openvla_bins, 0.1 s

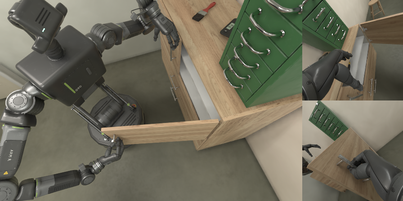R -176 211 805, 23 -85 48, 97 14 -22, 0, tips 15 46 122, 26 49 125, 4 48 123, -12 51 120, -28 54 110. L 68 -295 774, 12 46 88, -78 -50 37, 96, tips 15 12 123, 21 -106 124, 4 -106 125, -13 -107 122, -28 -104 102. Camera 830, -12 -45 -88

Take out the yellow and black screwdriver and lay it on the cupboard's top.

132 144 119 129 131 133 0 128 128 128 128 128 128 128 128 128 128 128 128 129 128 128 128 128 128 128 128 128 255 128 128 128 128 128 128 128 128 128 128 128 128 128 128 128
